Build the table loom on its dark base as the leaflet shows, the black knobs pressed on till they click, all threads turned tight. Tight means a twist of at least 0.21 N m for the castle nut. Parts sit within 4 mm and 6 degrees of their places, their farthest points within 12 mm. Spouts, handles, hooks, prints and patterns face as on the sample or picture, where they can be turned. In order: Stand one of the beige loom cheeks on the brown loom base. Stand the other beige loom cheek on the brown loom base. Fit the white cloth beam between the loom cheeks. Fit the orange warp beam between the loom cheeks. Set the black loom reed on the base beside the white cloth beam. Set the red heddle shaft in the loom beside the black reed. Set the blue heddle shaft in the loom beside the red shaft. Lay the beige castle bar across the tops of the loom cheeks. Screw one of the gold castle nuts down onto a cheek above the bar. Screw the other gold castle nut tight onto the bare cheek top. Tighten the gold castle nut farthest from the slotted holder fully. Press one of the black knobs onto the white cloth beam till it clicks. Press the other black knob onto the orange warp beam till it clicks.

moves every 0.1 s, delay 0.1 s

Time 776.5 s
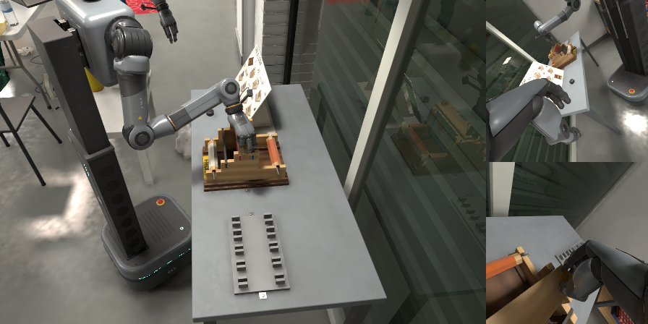C545 R505730495500600501543500410019t516529623i525564625m506565624r487540559e413703480 L409721699511599499451506587052t517488624i527419625m506419625r487460566e337649662

Rt500499500i500502500m500501500
R499500500500502500500t501498500i500502500m500502500
Rt501497500i500504500m500504500
R500500499t501494500i501506500m500507500r500500502
Ri501506500m500505500r500500504
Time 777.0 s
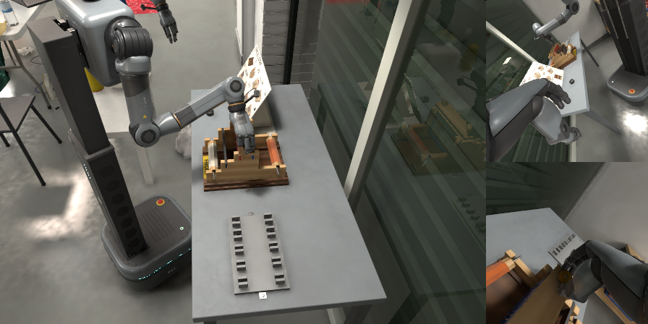C545 R505730495500600500530500405027t516525623i525568625m506569625r487540561e417705486 L409721699511599499451506587052t517488624i527419625m506419625r487460566e337649662

R501500500500497500500i500503500m500502500r500500504
R501500500500486500500r500500503
R500499499499473500500e484490470
R499499499500460500500r500500501
R499499499500451500500e473472446
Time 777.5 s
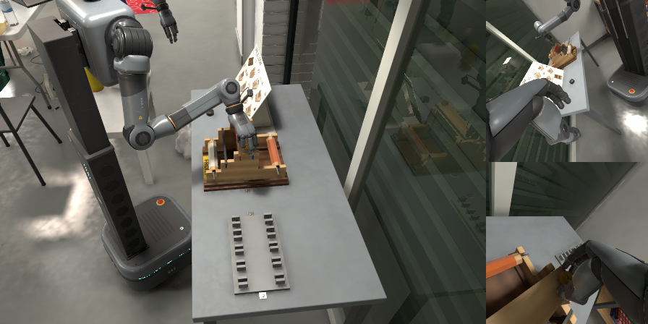C545 R506730494499600499556500417035t517521623i526573625m506572625r487540566e413703479 L409721699511599499451506587052t517488624i527419625m506419625r487460566e337649662

R499499499500447500500
R499499500501446500500
R499499500501446500500e490451446
R500499500501446500500t500502501i500497500m500497500
R500499500501446500500t500504501i500495500m500495500
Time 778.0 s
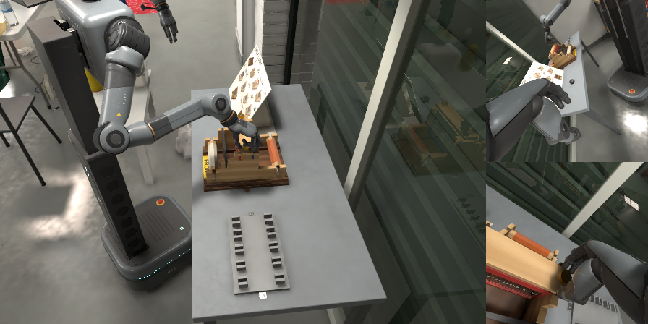C545 R505731494499600499600501503035t517521623i526572625m506572625r487540566e403683450 L409721699511599499451506587052t517488624i527419625m506419625r487460566e337649662

R500499500501448499500t500504500m500495500
R501499499501458500500t500505500i500495500m500495500e536439471
R502499499501473500500t500505500i500496500m500496500e522471489
R501499500501498500500t501507499i500497499m500497499r500500499e493513505
R500499501500521500500t501516496i499493498m500494498r500500497e473541517
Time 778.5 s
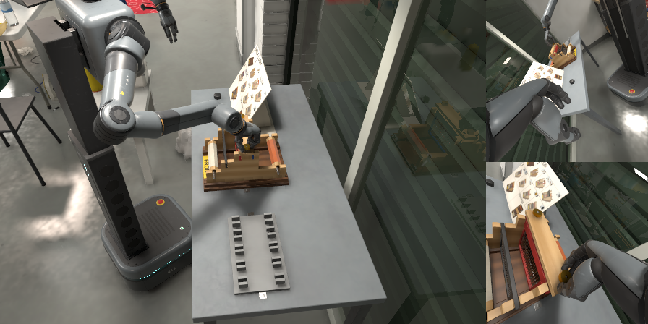C545 R505730493499600500573501569023t517526624i525566625m506565625r487540566e416654432 L409721699511599499451506587052t517488624i527419625m506419625r487460566e337649662

R499500501500538500500t503525492i499490497m500490496
R500500501500548499500t503525491i499489497m500490496r500500497
R501500501500553499500t504525491i499486496m500488495r500500497
R502500501500554500500t504523492r500500497
R502499501499555500500t504522493i499487496m500489496r500500497
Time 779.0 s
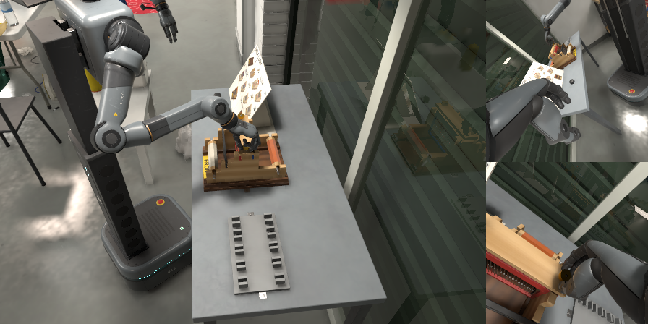C545 R505731494499600501600501496018t516530623i525565624m506563624r487540562e400682450 L409721699511599499451506587052t517488624i527419625m506419625r487460566e337649662

R502500501499555500500t504520494i499490497m500492497r500500497e517540555
R502500501500555499500t503516495i499492498m500494498e528531547
R502500501500553500500t502510498i500495499m500496499e537521535
R502500501499544500500t501504499i500498499m500499499r500500501e535515529
R502500501499533500500t500499500i500500499m500500499
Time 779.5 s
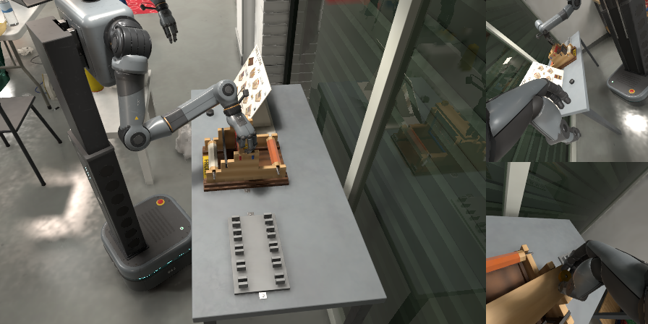C545 R505730494499600501552501414020t516528624i525565625m506563624r487540559e411702477 L408721699511599499451506587052t517488624i527419625m506419625r487460566e337649662

R501500500499519500500i500501500m500501500
Rt501499500i500502500m500501500
R500499500t501499500i500503500m500502500
Rt501495500i501506500m500505500r500500501
R501500500500501500500t501494500m500507500r500500504
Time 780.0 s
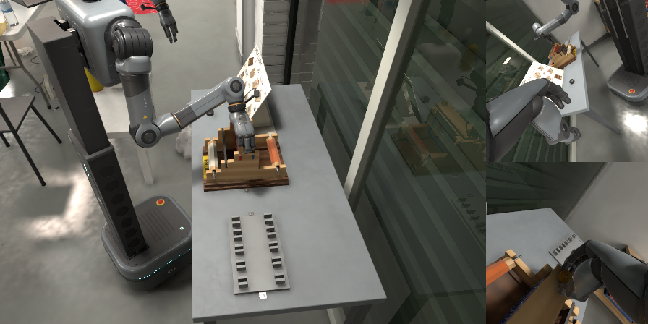C545 R505730495499600500531500405025t516526624i525568624m506567624r487540560e417705485 L409721699511599499451506587052t517488624i527419625m506419625r487460566e337649662

R501500500r500500505
R500500500500495500500t501498500m500503500r500500505
R500499500500482500500
R499499499500469500500r500500502e481487465
R499499498500457500500
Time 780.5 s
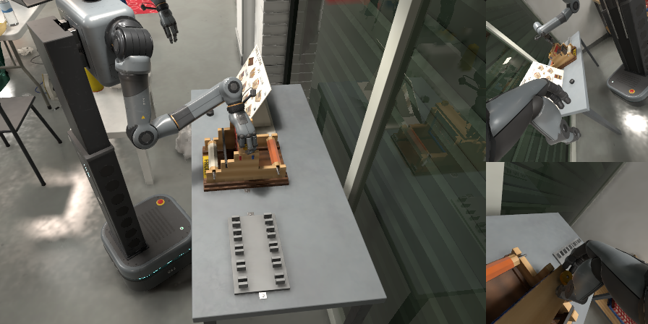C545 R506730495499600500547500412036t517521624i526572624m506573624r487540566e415704481 L409721699511599499451506587052t517488624i527419625m506419625r487460566e337649662

R499499499501449500500e472468445
R499499500501446500500
R499499500501446499500
R500499500501446499500e494448447
R500499500501446500500t500505500i500496500m500496500
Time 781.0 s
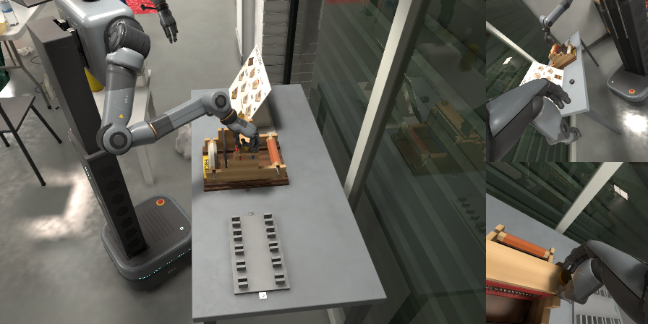C545 R505730494499600499599501489036t517520624i526572624m506573624r487540567e403686454 L409721699511599499451506587052t517488624i527419625m506419625r487460566e337649662

R500500500501446500500
R500499499501451500500t500505500m500496500
R501499499501461500500t500504500i500496500m500496500e535445477
R502499500501480499500t500504500m500496500e512486495
R501499501501506499500i500496500m500496500e485523508
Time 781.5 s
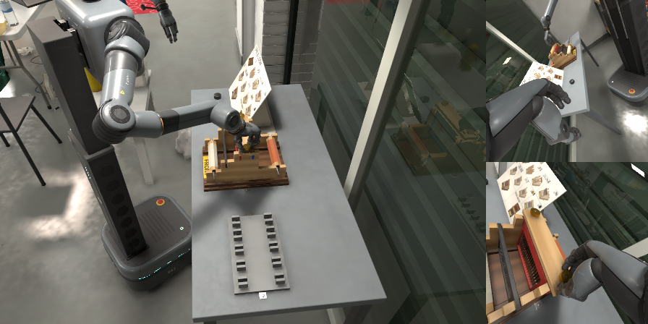C545 R505730493500600499573501568024t517527624i525567624m506567624r487540567e416653431 L409721699511599499451506587052t517488624i527419625m506419625r487460566e337649662

R499499500500527500500t500508498i500498499m500498499r500500499
R499500500500541500500t501517494i500494498m500495497r500500497
R500500500500550500500t503525491i499489497m500491496
R501500501500554500500t504522492r500500497
R502500501499555500500t504522493i499487497m500490497r500500497
